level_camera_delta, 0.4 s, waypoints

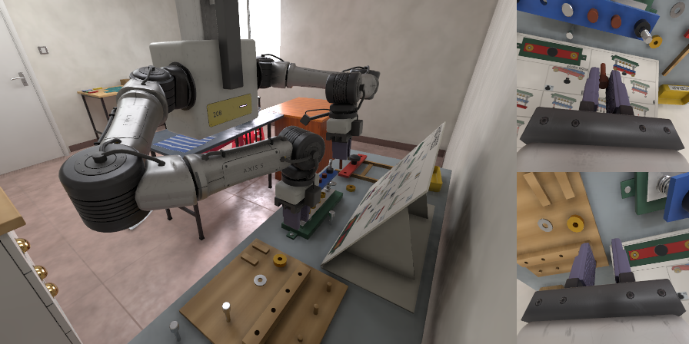R 73 357 448, 0 100 0, 66 0 75, 26. L 220 280 627, 7 100 -6, 59 1 81, 13. Base. Camera 472, -2 47 88, 100 4 0

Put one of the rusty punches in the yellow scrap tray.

R601510594500509500500 L631523567494495491487 B500500500
